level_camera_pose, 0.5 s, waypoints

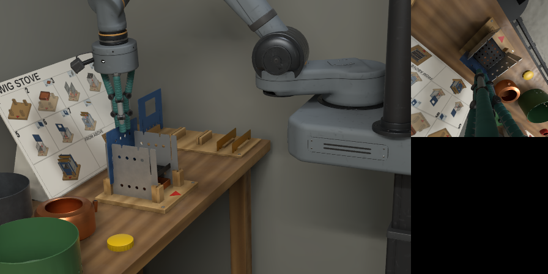R -208 481 1514, 2 100 5, 90 1 -43, 6. Base. Camera 638, -1 32 95, 100 3 0
R448620628502600505590501457006 B500500500

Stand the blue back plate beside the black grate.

R448627628502600506590501457000
